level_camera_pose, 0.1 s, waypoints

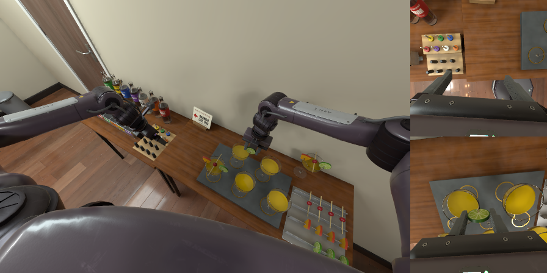R 223 621 363, 0 100 0, 86 0 -51, 46. L -235 576 411, 19 96 23, 78 0 -62, 110. Base. Camera 818, 0 81 58, 100 0 0
R556655341500600500586500449046 L441644353519596523578500438110 B500500500

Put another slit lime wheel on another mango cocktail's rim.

R556655341500600500586500448044
